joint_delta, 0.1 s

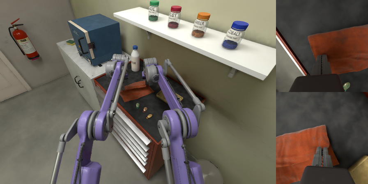R joints -8 53 92 -3 64 8, 755 -80 950, 35 1 -94, 1 -100 -1, 2. L joints -7 58 84 -2 82 22, 703 96 951, 6 1 -100, 26 -97 0, 1. Torso joints 321. Camera 37 -1 1603, 69 -1 -72, -2 -100 0

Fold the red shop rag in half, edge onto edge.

R507473529508499465498 L489456547498505533501
